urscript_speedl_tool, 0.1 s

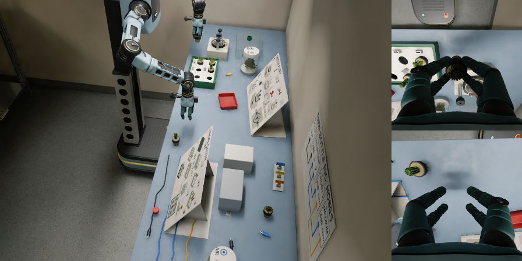R -13 1295 1390, 0 100 1, 15 -1 99, 36, tips 19 -26 131, 19 26 131, -19 26 130, -19 -26 131. L 41 1258 2105, 0 100 0, 15 0 99, 16, tips 19 16 130, 19 -17 131, -19 -19 131, -19 18 131. Base. Camera 1425, 2 71 70, 100 -2 0

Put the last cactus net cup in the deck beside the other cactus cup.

speedl(in_tool([0.091, -0.208, -0.001, 0.04, 0.03, -0.10]), a=5) # right
rq_move(172) # right
set_thumb([0.000, 0.000, 0.000]) # right
set_index([0.000, 0.000, 0.000]) # right
set_middle([0.000, 0.000, 0.000]) # right
set_ring([0.000, 0.000, 0.000]) # right
speedl(in_tool([0.000, 0.000, 0.000, 0.00, 0.00, 0.00]), a=5) # left
rq_move(252) # left
set_thumb([0.000, 0.000, 0.000]) # left
set_index([0.000, 0.000, 0.000]) # left
set_middle([0.000, 0.000, 0.000]) # left
set_ring([0.000, 0.000, 0.000]) # left
set_base([0.000, 0.000, 0.00])
